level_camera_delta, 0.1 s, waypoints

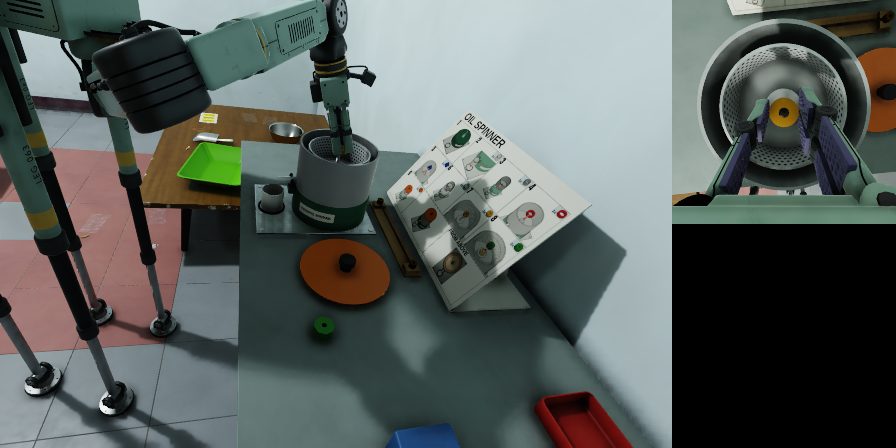R 68 318 733, 31 95 3, 8 0 -100, 30. Base. Camera 505, 10 59 80, 98 -17 0

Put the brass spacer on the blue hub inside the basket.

R500516500500501500490 B500500500
